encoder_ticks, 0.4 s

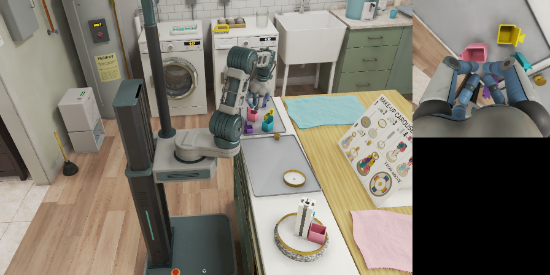R joints 15 -68 19 100 -20 60 156, 395 306 111, -14 10 -99, 7 -99 -11, 20, tips 0 -20 157, 17 0 156, 0 19 156, -17 0 156. Torso joints 583. Base. Camera 147 -1126 961, -1 81 -59, 100 -3 -5
2220,1273,2264,3180,1819,2732,3825,20,0,-20,157,17,0,156,0,19,156,-17,0,156,583,0,0,2048

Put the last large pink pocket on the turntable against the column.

2238,1255,2282,3178,1822,2716,3775,21,0,-20,157,21,0,157,0,20,157,-20,0,158,583,0,0,2048
